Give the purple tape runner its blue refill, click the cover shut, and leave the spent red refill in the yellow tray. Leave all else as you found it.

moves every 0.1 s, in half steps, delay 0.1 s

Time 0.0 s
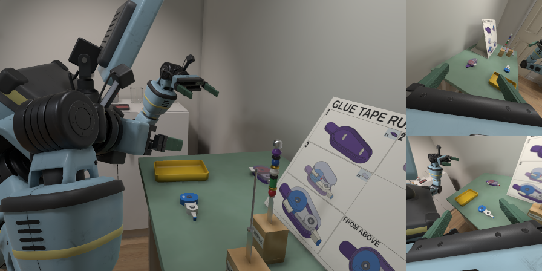C516 R480540388536533587592503461110e469596321 L506539525561527425422499437110e436592575

hold
R500496500e492496493 L500496500e494492504
R498484499e477484483 L498484499e484474509
R496472499e466468476 L496468500e474456512
R496460499501500498500e464458478 L496458500501500498500e474444512
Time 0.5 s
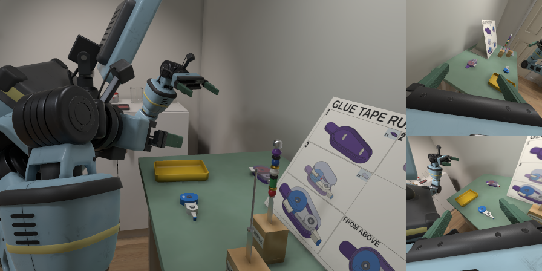C516 R480536388536533587592503461110e465592318 L506536525561527425422499437110e433586577

R498452499e466446477 L500450500e479438509
R500450500e470442478 L500450500e485438507
R500456500e476450484 L500456500e486446503
R500458500e480454490 L500460500e489452502
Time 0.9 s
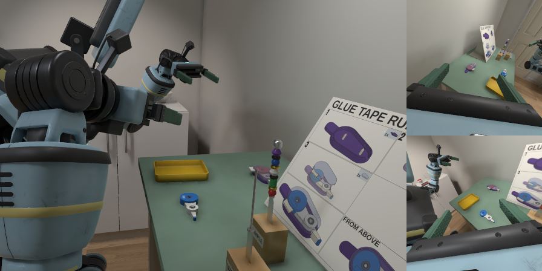C516 R479526388536533587592502461110e459581314 L505525525561527425422500437110e429574579

R500462500e483460494 L500464500e489456500
R502464501e483460494 L500462500e489456500
R502462501e484458492 L502462501e491454501
R501460498e485454490 L502460501e491454501
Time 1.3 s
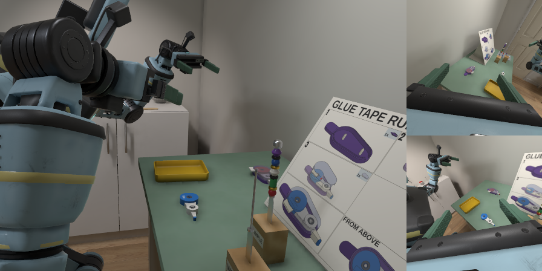C516 R479517388536532587592502461110e455572312 L505517525561527425422500437110e427564579

R500464500e486460492 L500464500e491458501
R500464500e484458492 L500462500e493458502
R500464500e486458492 L502464501e493458502
R502466501e486458492 L502466501e491458501
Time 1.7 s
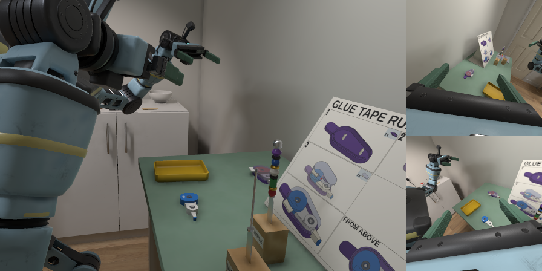C516 R479509388536532587592502461110e452563310 L506508525561527425422500437110e426554579

R502464501e483456489 L502466501e493458502
R503466499e481458488 L500466500e491460501
R501476498e482470496 L500478500e487466501
R502490501499500502500e484484496 L502492501499500502500e489478502
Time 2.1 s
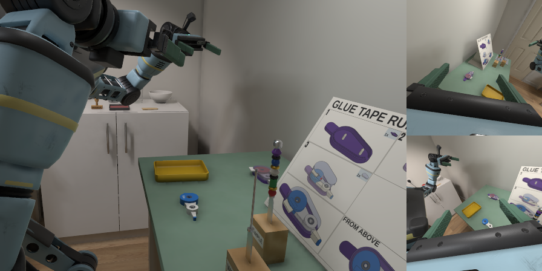C516 R480502388536532587592502461110e448554308 L506502525561527425422500437110e424546580

R502500501
hold
hold
hold
R503490520498498499470 L501508496506492507460
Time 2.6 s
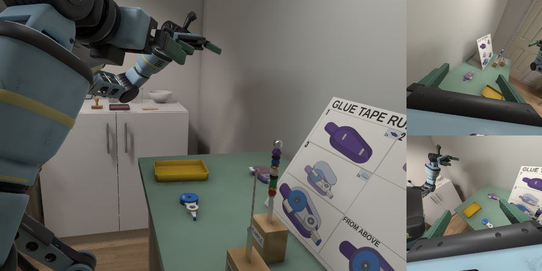C516 R480503388536533587592503461110e447554308 L506502525560527425422499437110e423545580

R509482540494496500500 L505520491513486511460
R512482543494494500500e488414470 L509526486511488511460
R510486540494494500500 L515530484508492507460
R512488537496496500500e501436487 L515530482505496504460
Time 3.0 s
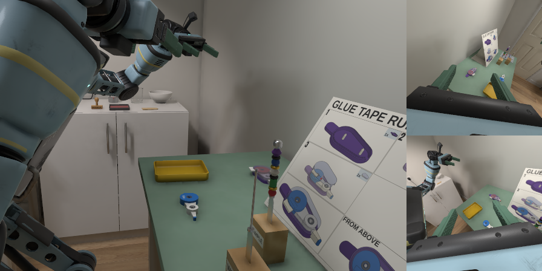C516 R482500396533537587593502464080e445538303 L508507523564536432428498431065e423542581

R512488537496496500500e529460507 L515530482505496504460
R516488542496494500500e567484532 L520534480504494506460
R522488560492492499500e602492558 L528548472506494507470
R528492573489490500500e611486574 L535562464506494507500
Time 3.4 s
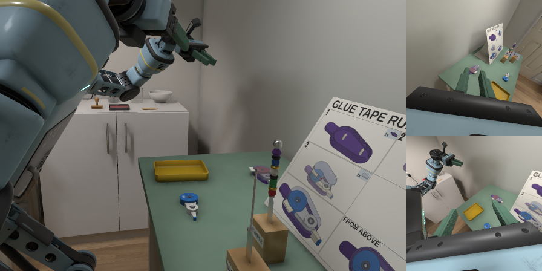C516 R485497404529540587595501468080e459532309 L512514519565541436430499428008e426544579

R535498584487488501500 L539572459506492507500
R540508588485488501500 L543578454506492507500
R546520588485488501500 L544582450506494507500
R549532585485486501500 L546582451506494507500
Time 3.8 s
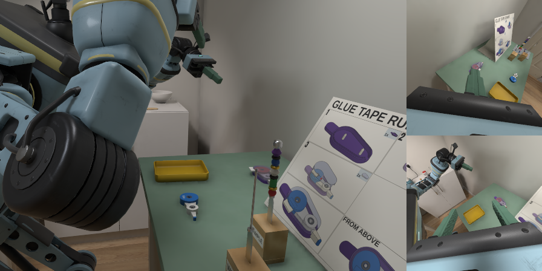C516 R493498422521550584597498477080e479528327 L521530509566547441434499425000e433550574

R552542577485486501500 L546582453507494505500
R555550570485488501500 L546582451505494504500
R557558564487488501500 L546582451505494504500
R557566558487488501500 L546582451505494504500
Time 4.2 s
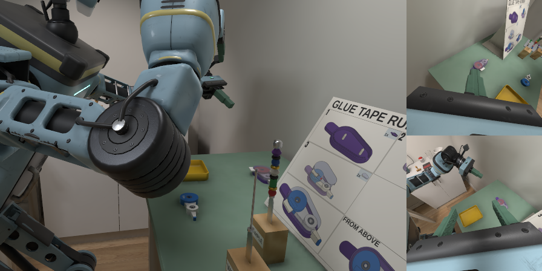C516 R505507439512560579599497487080e489529343 L531548498566552446437499422000e441558566

R557574552487488501500 L546582451505496504500
R556576545489490500500 L546580451505496504500
R555578540489490500500 L543576454505496504500
R557582536489490500500 L540572457503496503500
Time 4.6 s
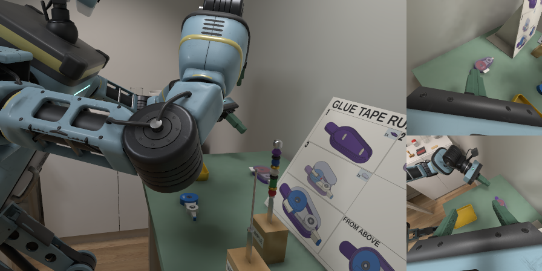C516 R519525451504568573600497497080e493534354 L542567486566557451440500420000e447565555

R556584534489492500500 L529556468501496503500
R554586531489492500500 L519536479502498501500
R551588528489492500500 L510516491
R551588524491492501500
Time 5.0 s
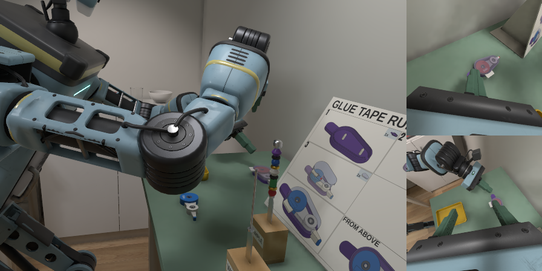C516 R529541457499573568600498504080e494539364 L547576481566558452441500419000e450569549

R552590522491492501500 L500500500500498500500
R552590520491492501500
R549588518492494499500
R547586516492494499500
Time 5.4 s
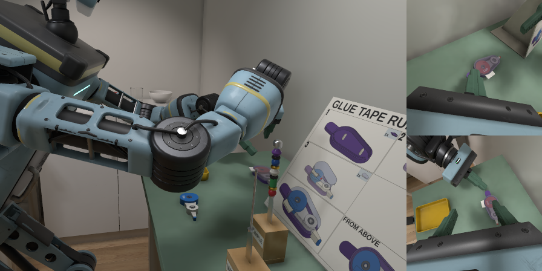C516 R541560462494578563599500510080e495542375 L547576481566558453442501419000e450569549

R539572510494494500500
R527552508496496500500
R516530504
R508510501
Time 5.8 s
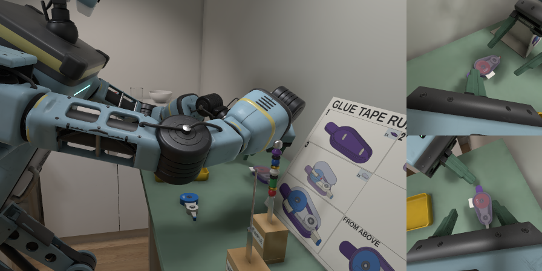C516 R549575464491580559599500514080e495543383 L547576481566558453442500419000e450569549

hold
hold
hold
R501510513 L508512497
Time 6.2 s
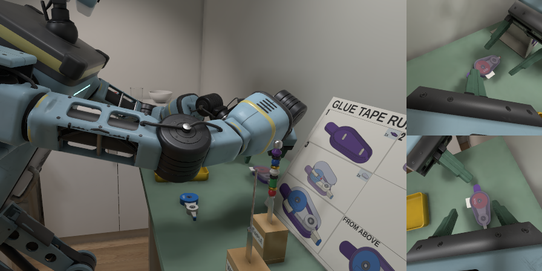C516 R549575464492580559599500514080e495543383 L547576481566558453442500419000e450569549

R503520525 L516526491
R505524532 L517530489499502502500
R506524530 L512526492
R505520521 L506520496
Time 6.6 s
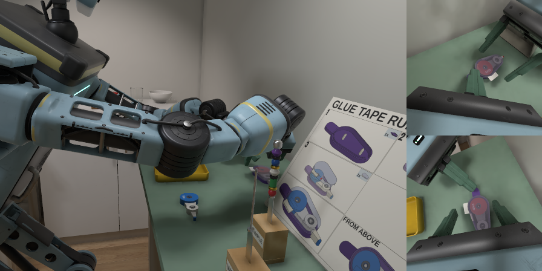C516 R550580471492580559599500514080e494543391 L550582479566558452441500419000e451570546

R502516511 L503518497
R500514504498500499500 L503518499
R499514502 L500522500
R500508500 L499524502
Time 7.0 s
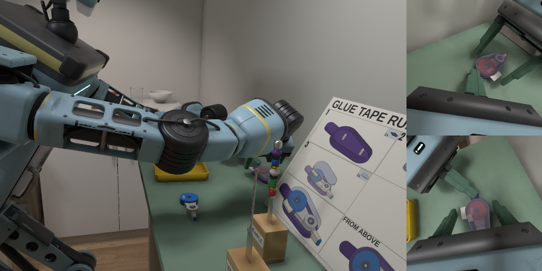C516 R551583472492581558599500514080e493543394 L550585479566558452441500419000e451572545

R500504500 L497528501
L497530501
hold
hold
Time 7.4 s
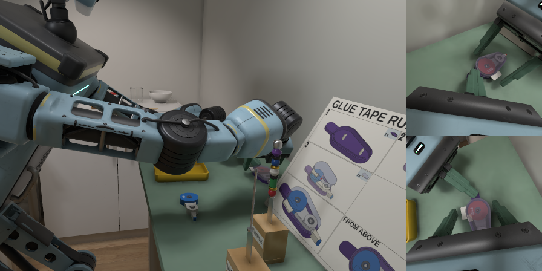C516 R550583472492581558599500514080e493543394 L550585479567556451441500419000e450572546

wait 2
R504502500
hold
R504502501
hold
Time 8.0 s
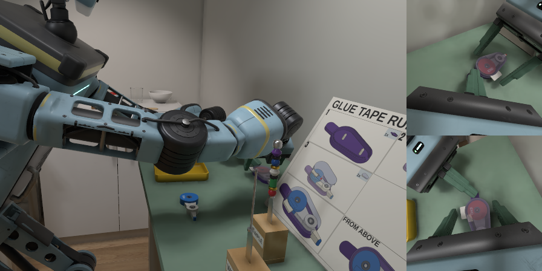C516 R551583471492581558599500514080e493543394 L550585479567555451441500419000e450573546

hold
R502500501500500500460 L497538501
R502500501500500500460 L497544501
R504502501500500500460 L497546501
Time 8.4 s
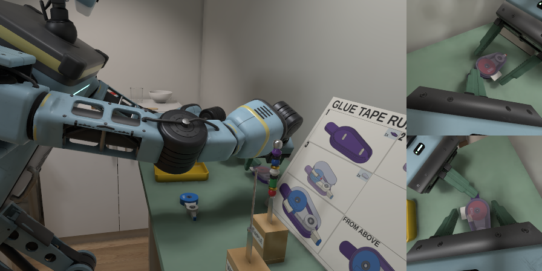C516 R551583472492581559599499514066e493543394 L550585479568554451441501419000e450573546

R504504501500500500460
R504504501500500500490
R504504501500498500490
R504504501500498500490
hold
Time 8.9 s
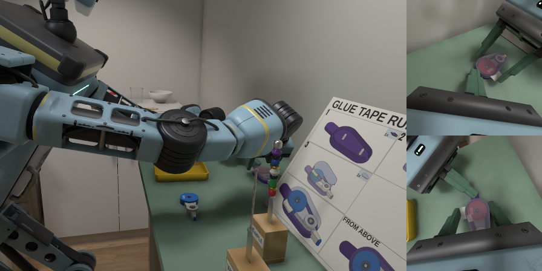C516 R551583472492581559599499514065e493543394 L551585479568554451441501419000e450573546

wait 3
R504500501
R504498501
R504494501
R504492501
R504488501502500501500
R502484501
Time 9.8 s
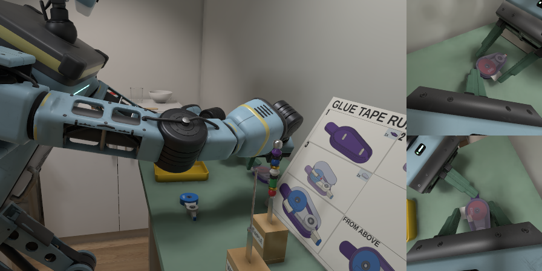C516 R551582472492581558599499514065e493542394 L551585479568554451441501419000e449573546

R503482499 L497542501505500510500
R506472496 L497536501
R512452485 L497518501
R514436475 L498496499
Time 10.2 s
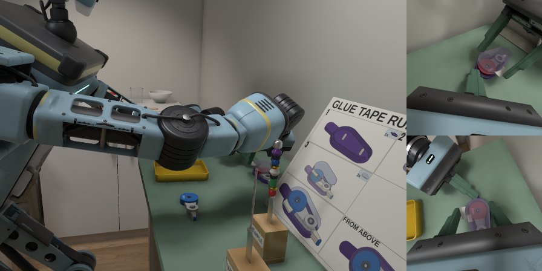C516 R551576471492580559599499514065e494539392 L550585479568555451441500419000e450573546

R515428467 L497476490505508508500
R513430466 L495456479505516508500
R509448476 L492460471507522509500
R506470485 L490472470509524510500
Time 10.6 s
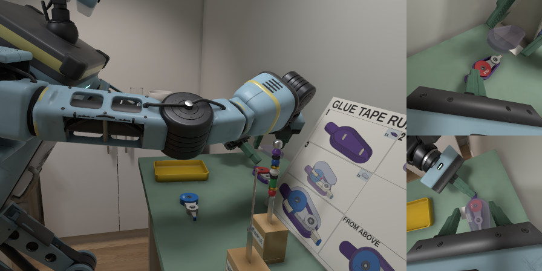C516 R554560464492580559599499514065e496531389 L549579476561561448435500424000e455567545

L494486481506516507500
R503498499 L498496493
hold
hold
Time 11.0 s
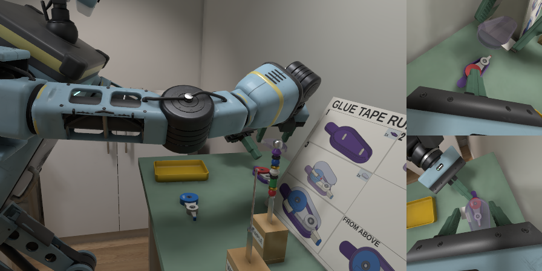C516 R554558463492580559599500514065e496530389 L548576473553564445428500430000e458564544

R500500500
hold
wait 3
R498500499
hold
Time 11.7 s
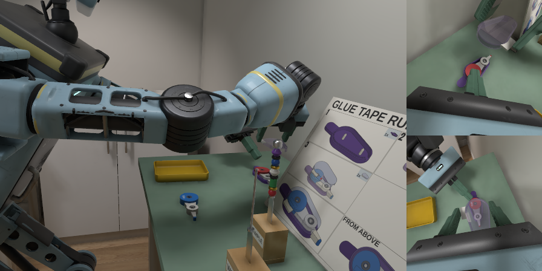C516 R554558463492581559599500514065e496530389 L548576473553564445428500430000e458564544

hold
hold
L500500500499500502540
L500500500500500500540
L501500498500500500540
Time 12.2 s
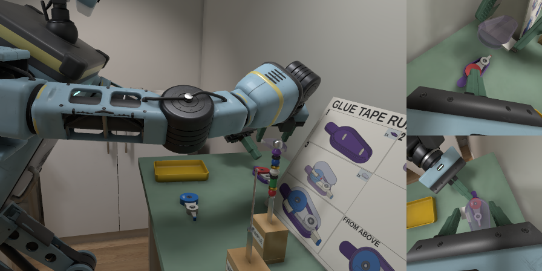C516 R554558463492580559599500514065e496531389 L548576473553565445428500430006e458564544

L500502500500500500540
L500500500
hold
hold
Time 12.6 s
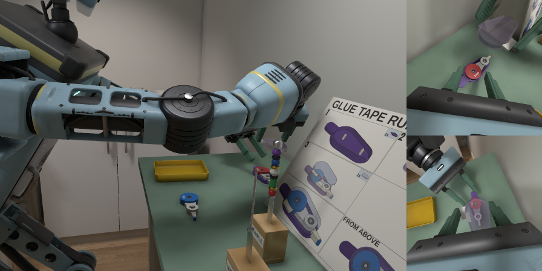C516 R554558463492580559599500514065e496531389 L548576473553565445428500430053e458564544

hold
L505506493
L515516482
L519522479
L515520482
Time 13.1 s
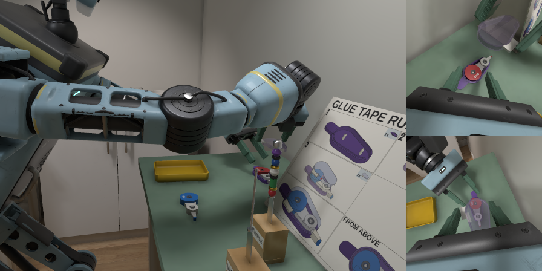C516 R554558463492581559599500514065e496531389 L550579470553565445428500430053e459565540

L510518491500498500500
L504518495
L501514498
L500508500
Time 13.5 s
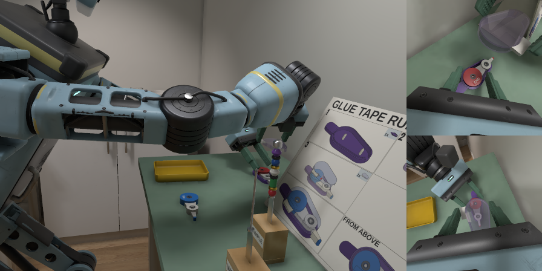C516 R554558463492581559599500514065e496531389 L552582468553565446429500430053e460566539

hold
hold
hold
L500500500500500500460
L500500500500500500460
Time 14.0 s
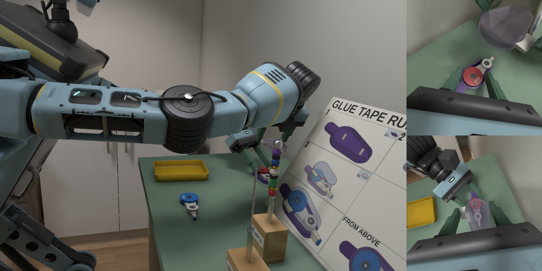C516 R554558463492580559599500514065e496531389 L552583468554565446429500430052e460566539

L500500500500500500460
L500500500500500500490
L500496500500500500490
L502488501500500500490
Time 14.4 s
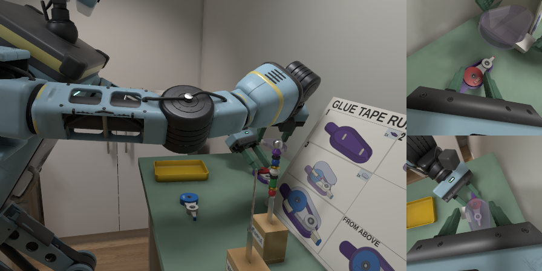C516 R554558463492580559599500514065e496531389 L552583468554565446429500430041e460566539

L500482500
L498480499
L491478501500504500500
L480474501500508500500
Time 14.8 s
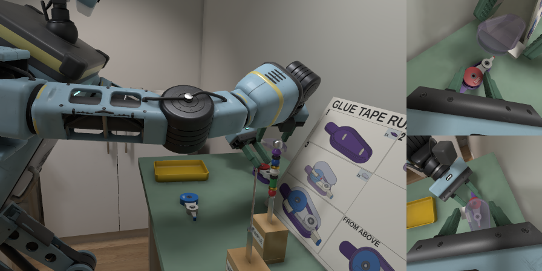C516 R554558463492580559599500514065e496531389 L551579468553565445428500430041e460565539

L458472499500516500500
L432472498500524500500
L415480500499530502500
L406486501499534502500
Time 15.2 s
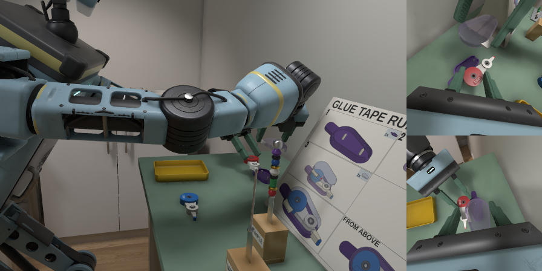C516 R554558463492580559599500514065e496531389 L538573468544565438418500443041e456564546

L404492500499536502500
L404494500500536500500
L402496499500536500500
L402498499499536502500
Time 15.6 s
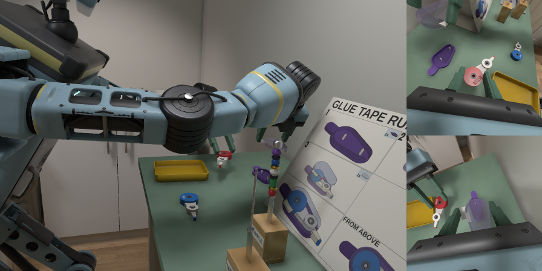C516 R554558463492580559599500514065e496531389 L517572469527565429406501465041e448565555

L403502502499534502500
L408506501499534502500
L420510502499530502500
L440512501499522502500
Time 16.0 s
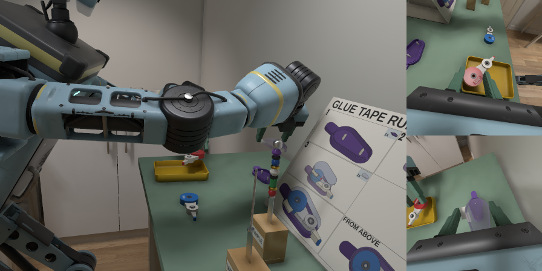C516 R554558463492580559599500514065e496531389 L498573470509565425401500489041e441566560

L463510501500514500500
L483506500
hold
hold
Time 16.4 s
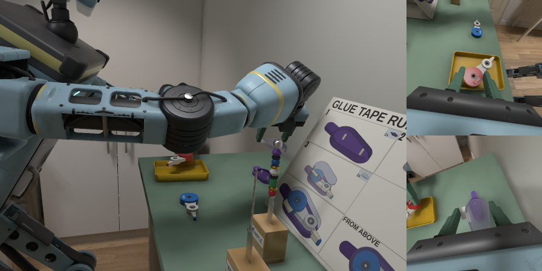C516 R554558463492580559599500514065e496531389 L493574470504565424400500495041e439566562

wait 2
L496516494
L491530490498498499500
L491532490
L496526494
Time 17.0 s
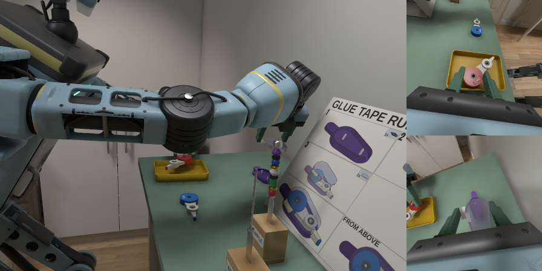C516 R554558463492580559599500514065e496531389 L492578468505565424400500494041e437569561

L497522497
L498520499
hold
hold
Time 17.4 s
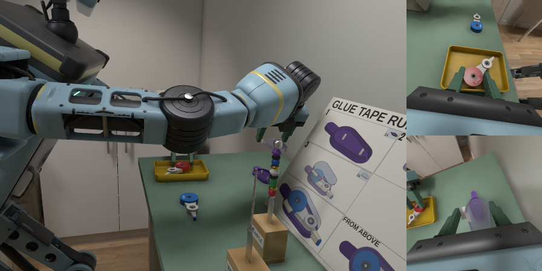C516 R554558463492580559599500514065e496531389 L491583468505564424400500494041e436570561

L500500500
hold
L500500500500500500512
hold
hold
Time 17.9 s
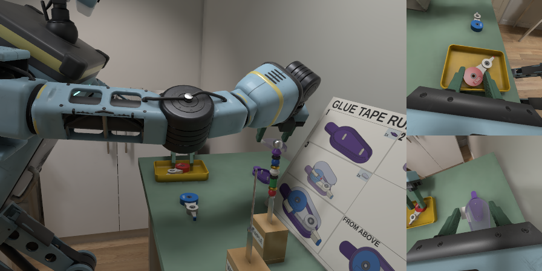C516 R554558463492580559599500514065e496531389 L491583468505564424400500494053e436570561

hold
L501498498
L501484498
L501466496
L504456478500498500500
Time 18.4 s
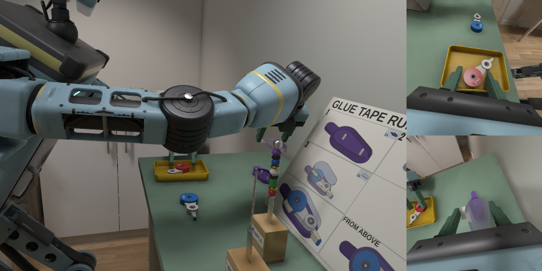C516 R554558463492580559599500514065e496531389 L491580468505564424400500494053e437569561

L506458455499496502500
L510470429499494502500e552496460
L513482409498492499500
L514494401498492499500
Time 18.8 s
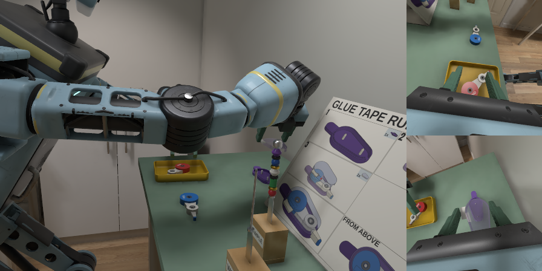C516 R554558463492581559599500514065e496530389 L493573456507564424400499490053e447568552

L514502401498492499500
L515510405498492499500
L512516412498492499500
L510522435498494499500
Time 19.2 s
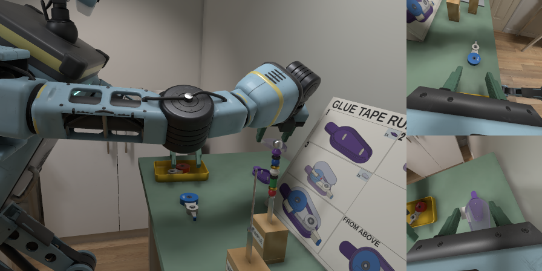C516 R554558463492581559599500514065e496530389 L496574435511563423401499485053e456572537

L505522459
L503514482
hold
hold
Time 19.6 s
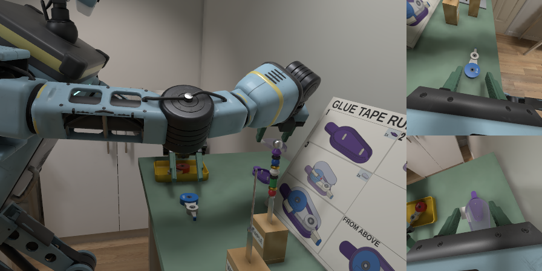C516 R554558463492580559599500514065e496530389 L497577427513563423401499483053e457574532

L500500500
hold
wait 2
L504510484501498498500
L509520469
